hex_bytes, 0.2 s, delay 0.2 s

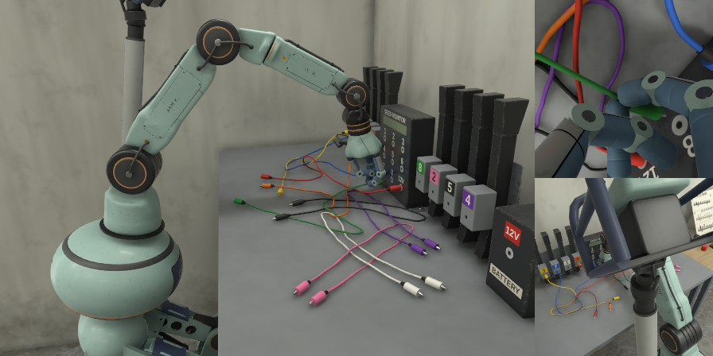R 254 411 1062, 21 98 1, 97 -21 11, 14, tips 0 28 102, 8 -1 135, -8 -1 135. Base. Camera 447, -2 33 94, 100 6 0

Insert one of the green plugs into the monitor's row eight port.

7DC83E7DA82A82A795E4C800800800800800800800800800800800800
